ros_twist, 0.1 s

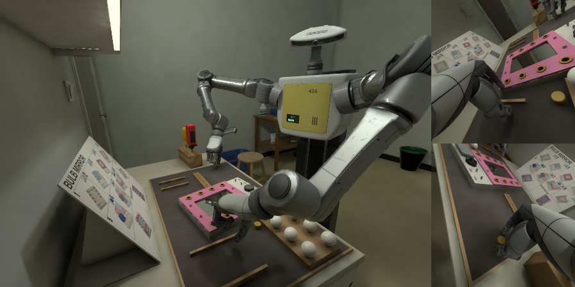R 423 -283 26, 0 0 -100, 88 47 0, 16, tips 15 28 134, 17 73 136, 7 47 80, -11 43 71. L 714 118 49, 7 -25 -97, -27 93 -26, 27, tips 14 -21 134, 16 -81 135, 7 -47 81, -11 -43 71. Base. Camera 1000 444 426, -59 -75 -29, -77 63 -5

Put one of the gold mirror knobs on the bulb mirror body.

right_twist: {linear: {x: 0.000, y: 0.000, z: 0.000}, angular: {x: 0.00, y: 0.00, z: 0.00}}
right_gripper: {position: 0.014}
right_thumb: {thumb_x: 0.008, thumb_y: 0.015, thumb_z: 0.000}
right_index: {index_x: -0.002, index_y: -0.032, index_z: -0.001}
right_middle: {middle_x: 0.000, middle_y: 0.000, middle_z: 0.000}
right_ring: {ring_x: 0.000, ring_y: 0.000, ring_z: 0.000}
left_twist: {linear: {x: 0.000, y: 0.000, z: 0.000}, angular: {x: 0.00, y: 0.00, z: 0.00}}
left_gripper: {position: 0.027}
left_thumb: {thumb_x: 0.000, thumb_y: 0.000, thumb_z: 0.000}
left_index: {index_x: 0.000, index_y: 0.000, index_z: 0.000}
left_middle: {middle_x: 0.000, middle_y: 0.000, middle_z: 0.000}
left_ring: {ring_x: 0.000, ring_y: 0.000, ring_z: 0.000}
cmd_vel: {linear: {x: 0.000, y: 0.000}, angular: {z: 0.00}}
